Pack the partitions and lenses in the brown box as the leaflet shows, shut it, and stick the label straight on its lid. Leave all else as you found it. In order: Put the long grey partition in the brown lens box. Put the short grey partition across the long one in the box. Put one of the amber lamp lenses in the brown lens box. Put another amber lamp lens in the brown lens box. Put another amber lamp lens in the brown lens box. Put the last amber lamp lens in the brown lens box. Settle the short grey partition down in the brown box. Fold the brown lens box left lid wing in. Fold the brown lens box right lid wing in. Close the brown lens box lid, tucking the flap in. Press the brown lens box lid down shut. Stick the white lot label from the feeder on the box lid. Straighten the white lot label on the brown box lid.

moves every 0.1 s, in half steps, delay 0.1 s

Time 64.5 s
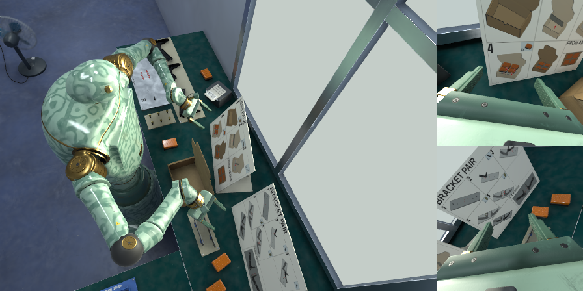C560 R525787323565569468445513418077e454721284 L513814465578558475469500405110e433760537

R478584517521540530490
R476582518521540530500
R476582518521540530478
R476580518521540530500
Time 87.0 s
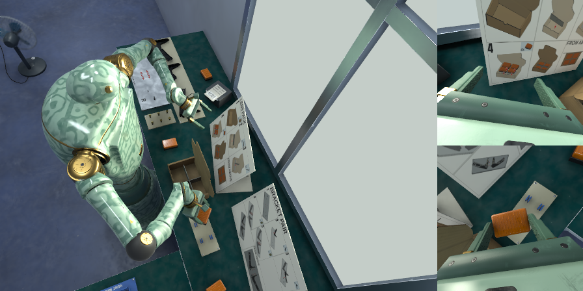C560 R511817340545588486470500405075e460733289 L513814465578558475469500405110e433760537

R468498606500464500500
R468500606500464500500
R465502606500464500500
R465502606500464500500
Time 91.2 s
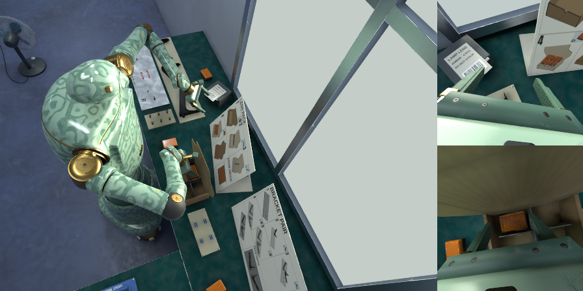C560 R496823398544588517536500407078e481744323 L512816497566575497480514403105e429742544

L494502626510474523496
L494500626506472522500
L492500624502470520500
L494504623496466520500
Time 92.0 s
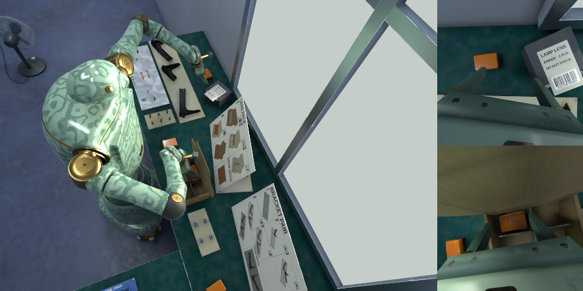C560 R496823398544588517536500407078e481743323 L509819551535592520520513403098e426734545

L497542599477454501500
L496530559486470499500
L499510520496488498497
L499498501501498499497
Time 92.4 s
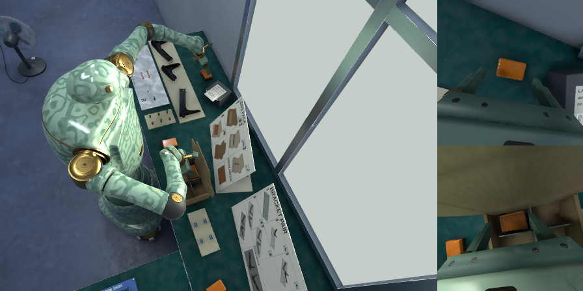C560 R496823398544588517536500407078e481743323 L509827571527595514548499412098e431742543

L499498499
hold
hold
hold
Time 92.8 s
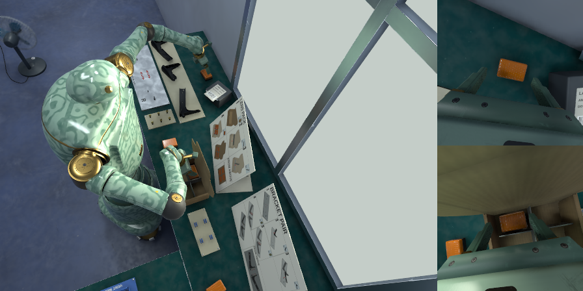C560 R496823398544588517536500407078e481743323 L509826571527595515548500413095e431742543

hold
hold
hold
Le506492500
hold
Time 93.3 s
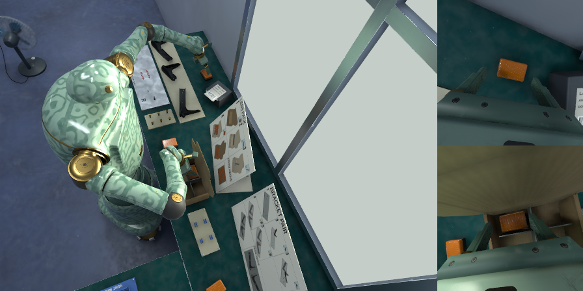C560 R496823398544588517536500407078e481743323 L509827571527595515548500412095e431742543

Le508484501
hold
Le508486501
hold
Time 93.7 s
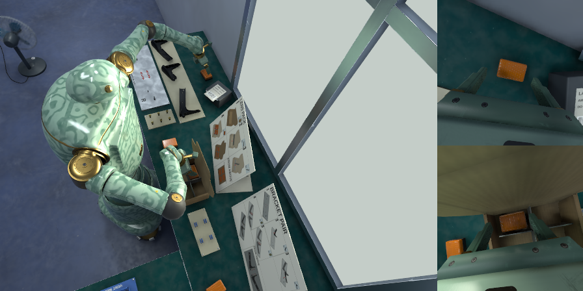C560 R496823398544588517536500407078e481743323 L509826571527595515548500412095e433739543

Le508488501
hold
Le511488501
hold
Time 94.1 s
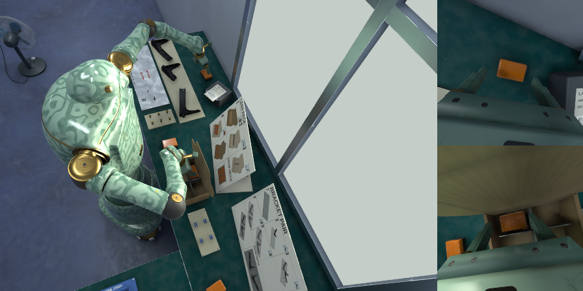C560 R496823398544588517536500407078e481743323 L509826571527595515548500412095e434737543

L500498500500500500500e510488499
Le511484498
hold
Le514484498
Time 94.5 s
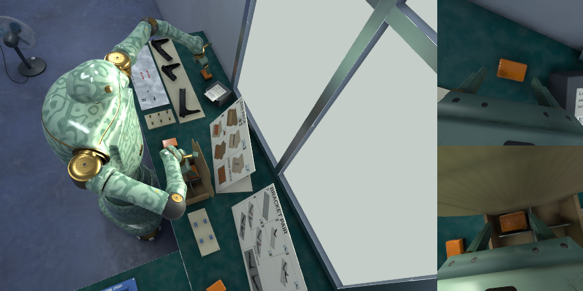C560 R496822398544588517536500407078e481743323 L509826571527595515548500412095e436734543

hold
hold
hold
hold
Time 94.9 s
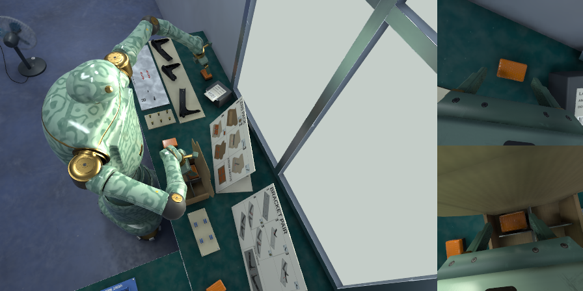C560 R496823398544588517536500407078e481743323 L509826571527595515548500412095e438732543

hold
L506524498500502500500
L513548497
L514546498500502500500e532532485
L508532501e516532491
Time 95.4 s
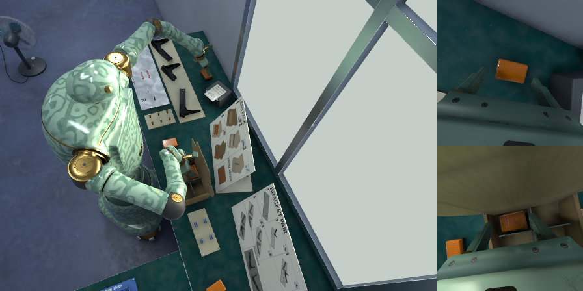C560 R496823398544588517536500407078e481743323 L510832571527595514548500412095e442734541

L504526504e510526491
L505522503e513522491
L504514502
hold
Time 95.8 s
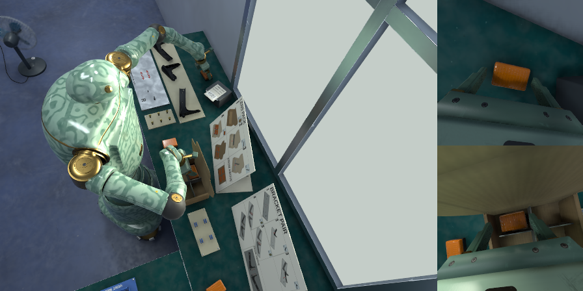C560 R496823398544588517536500407078e481743323 L512838571527595514547500412095e446740539

hold
L499498499500500500478
hold
hold
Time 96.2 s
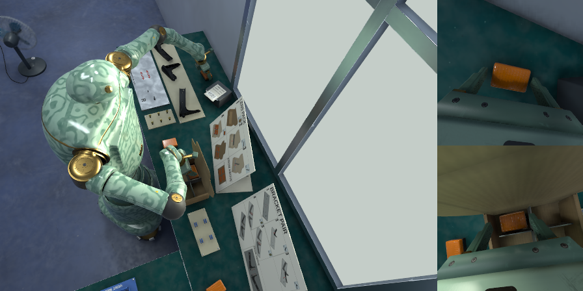C560 R496822398544588517536500407078e481743323 L512839571527595514547500412077e446741538

hold
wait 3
Le491510502
hold
Le489512502
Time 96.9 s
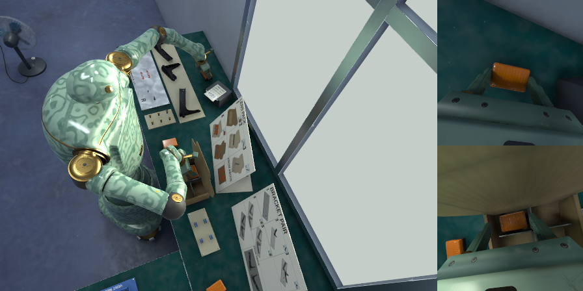C560 R496823398544588517536500407078e481743323 L512839571527595514547500412075e446742539

Le486518502
hold
Le490514501
hold
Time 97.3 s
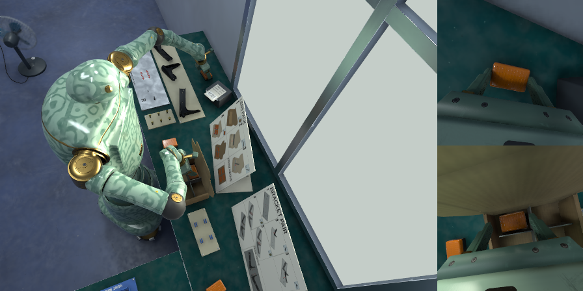C560 R496823398544588517536500407078e481743323 L512839571527595514547500412075e443744539

Le493510501
hold
hold
hold
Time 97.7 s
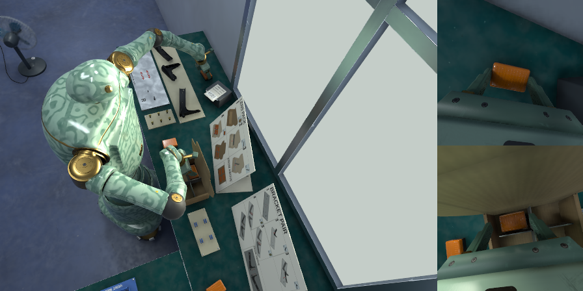C560 R496823398544588517536500407078e481743323 L512839571527595514547500412075e441746539

L500486500
L500470500
L499452501
L500444500
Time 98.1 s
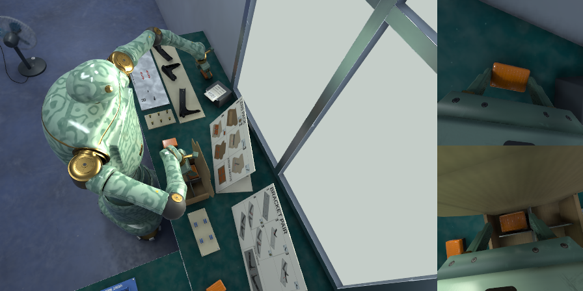C560 R496823398544588517536500407078e481743323 L512836571527595514547500412075e440745540

L499462499
L499486499
hold
hold
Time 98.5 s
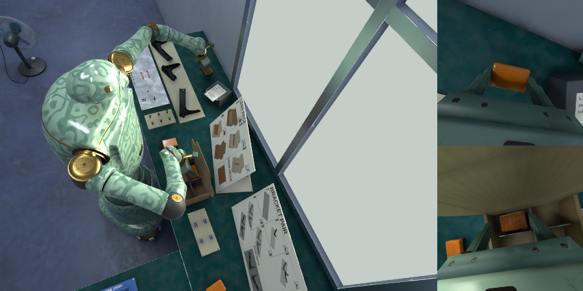C560 R496823398544588517536500407078e481743323 L512828571527595514547500412075e437741542

R500494500 L500494500
R500478500e499478501 L500478500e492496499
R500462500e493462501 L500462500e486490499
R497456500e492458499 L497456500e486486496
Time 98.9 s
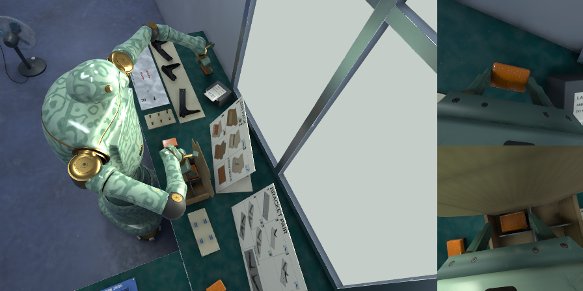C560 R497821398544588517536500407078e481741323 L512826571527595514547500412075e436740542

R496462498e490464498 L499460499e490488495
R499474499e490472498 L499472499e493494493
Re494488500 L500490500e496504493
Le497508497
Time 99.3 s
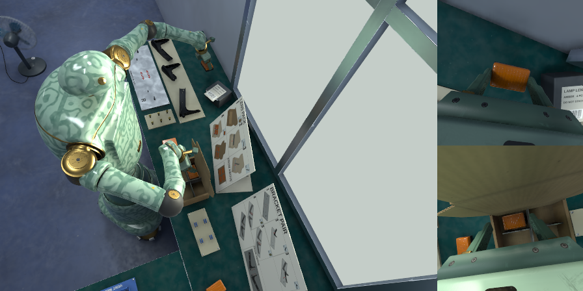C560 R496812398544588517536500407078e479733323 L512818571527595514547500412075e434738541

R500500500
hold
hold
hold
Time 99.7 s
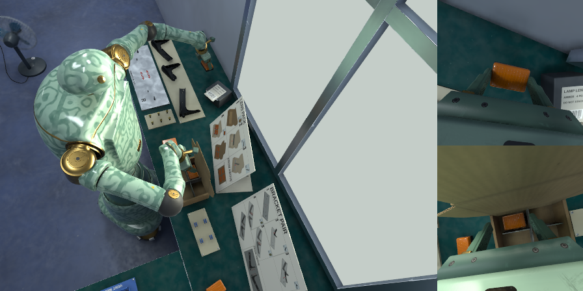C560 R496812398544588517536500407078e479733323 L512818571527595514547500412075e434739541

B498495504
B494488512
B490481520
B487474527
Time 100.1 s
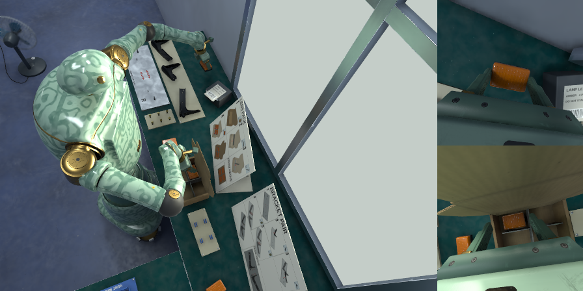C560 R496813398544588518538500407078e479733322 L509819571527595515549500413075e430739539

B484467533
B482462538
B480457543
B478454546
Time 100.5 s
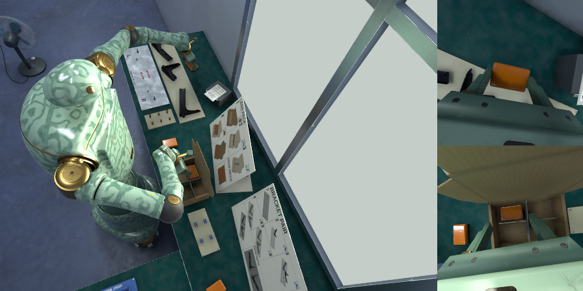C560 R489812393542588522547500412078e480733317 L485818567525595517557500418075e411739528

B477453548
L499498498 B477452549
B478453547
B479455545
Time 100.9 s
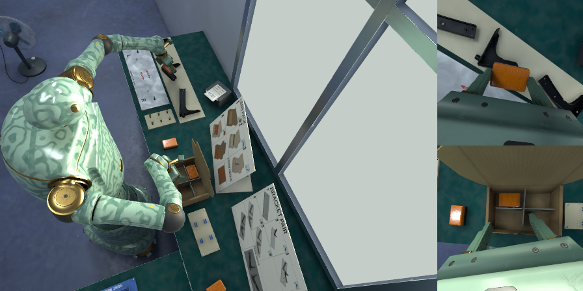C560 R480812386538588528559500419078e482733309 L451818558523595521568500427075e383739508

B480459541
B482464536
B485470530
B489477523
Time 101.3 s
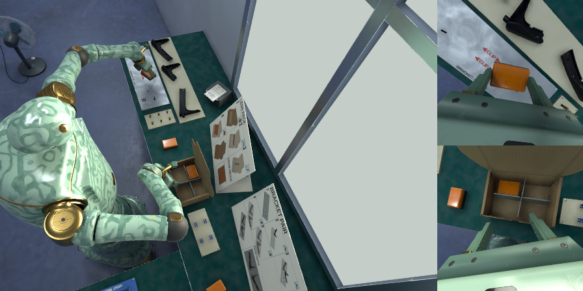C560 R473812378535588532568500427078e485733303 L423818545520595524577500436075e362739488

B493485515
B496493508
hold
hold
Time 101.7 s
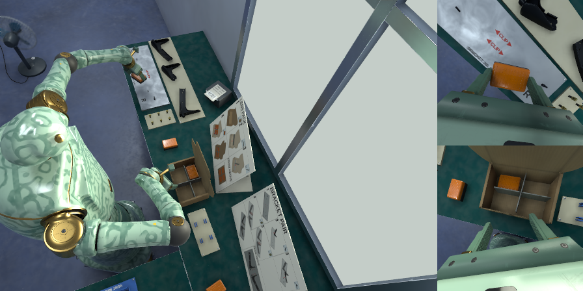C560 R471812375533588534572500431078e486733300 L412818539519595525580500440075e354739479

hold
hold
R522498456500520500500 L521498458500504500500
R546498415500542500503 L540498419500508500500
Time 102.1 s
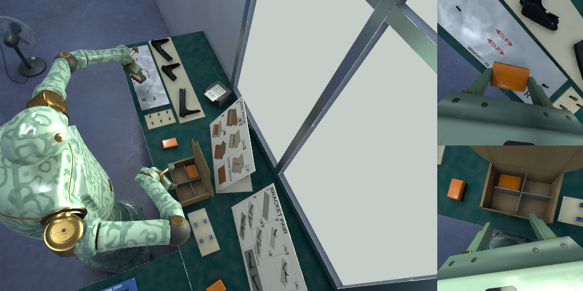C560 R471812375533588534572500431078e486733300 L412818539519595524580500440075e354739479

R554498396500550500500 L548496402500510500500
R556498393500550500506 L548496402500512500500
R554498396500550500500 L548500404500512500500
R553498398500550500509 L546500405500510500500
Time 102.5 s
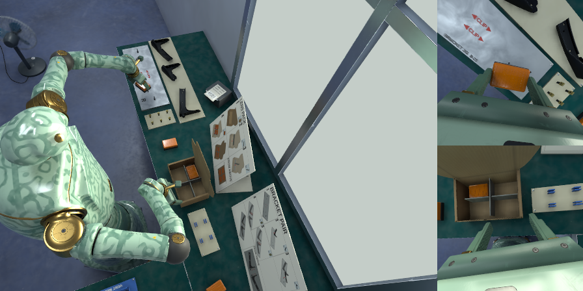C560 R481812355542588522545500411078e486732284 L422818520521595523575500434075e351736479

R552498397498550501500 L548498402498510501500
R554498394498550501500 L548498402498510501500
R552500395498552501503 L548500404500510500500
R551502397498552501506 L548498404500512500500
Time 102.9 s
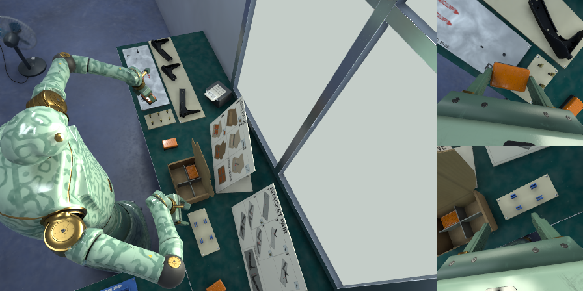C560 R493811333547588505510501400087e483730268 L432818500522595522570500429075e353739479

R551504397499550498500 L548498404498512501500
R551508397499550498500e477490453 L548498404498510501500
R549514398498550501500e480490460 L548498404500510500500
R547518400498548501500e481494466 L548500404500510500500
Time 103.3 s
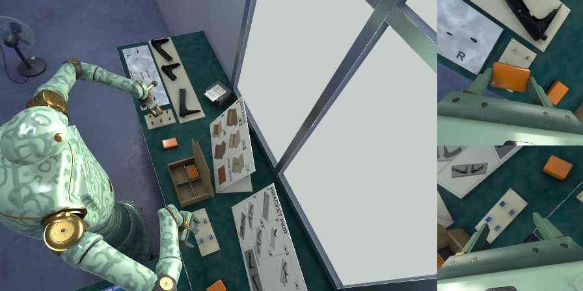C560 R504813311545588487471501404093e478728255 L443817479524595520564500423075e361746477

R546524403500548500500 L549500406500510500500
R546528403500550500503 L546498405500512500500
R544530403500550500500 L546498405499512498500
R542532404500550500500 L546500403498510501500
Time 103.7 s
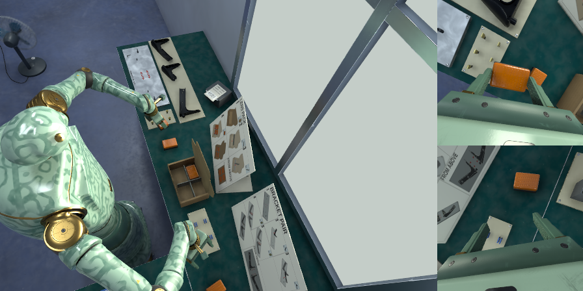C560 R515819286536588470435500424096e473729248 L455817455525595518557500418075e375757471

R543532406500548500500 L546498403500510500500
R541530413500544500500 L543500401500510500500
R526516446500528500500 L542500402500510500500
R507504481 L540500402500510500500
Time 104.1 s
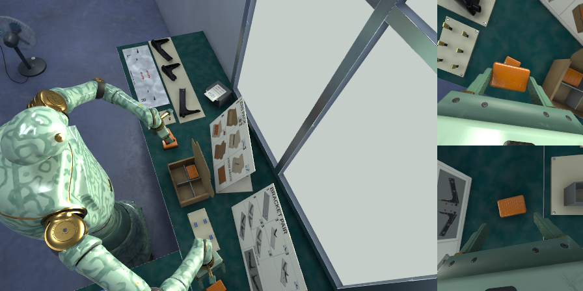C560 R523825269524588460414500448096e473731248 L463817437526595516551500414075e386763465

L538502403499512498500
L537502401499512498500
L538502399500510500500
L538502399500510500500
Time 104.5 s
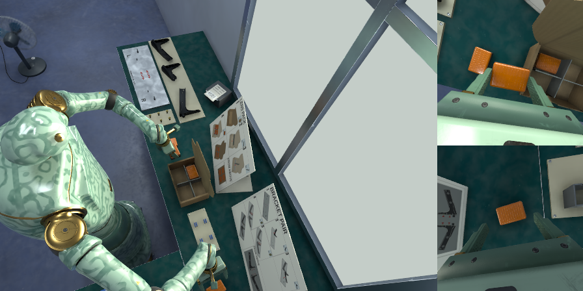C560 R524826266522588459412500452096e473731248 L472818415528595514544500410075e400768453

L537502401500510500500
L533500409499510498500
L520500442
L506498479
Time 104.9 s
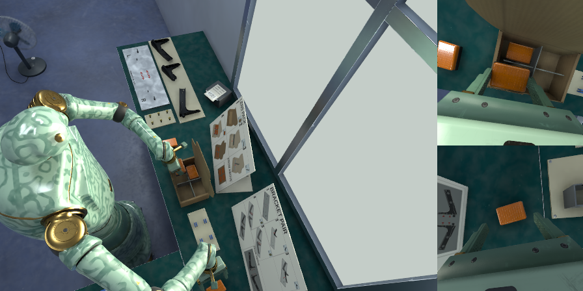C560 R524826266522588459412500452096e473731248 L480818394529595512537500407075e413769438

hold
hold
hold
hold
